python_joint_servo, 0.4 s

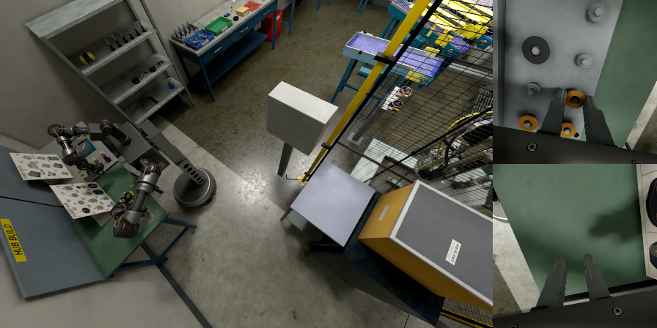R joints 111 39 -118 125 -69 4 79, 435 -270 976, 0 0 -100, 100 6 0, 24. L joints 95 41 -118 131 -68 -13 90, 380 273 886, 0 0 -100, -100 -7 0, 24. Torso joints 762. Base. Camera -129 1108 2245, -25 -35 -90, -69 71 -9
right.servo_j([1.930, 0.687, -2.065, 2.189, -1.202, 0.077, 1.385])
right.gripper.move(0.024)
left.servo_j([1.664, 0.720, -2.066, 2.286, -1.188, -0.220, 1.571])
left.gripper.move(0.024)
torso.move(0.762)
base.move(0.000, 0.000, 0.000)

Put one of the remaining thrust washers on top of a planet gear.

right.servo_j([1.934, 0.691, -2.064, 2.186, -1.203, 0.083, 1.379])
left.servo_j([1.762, 0.594, -2.009, 2.312, -1.218, -0.096, 1.731])
left.gripper.move(0.013)
torso.move(0.760)
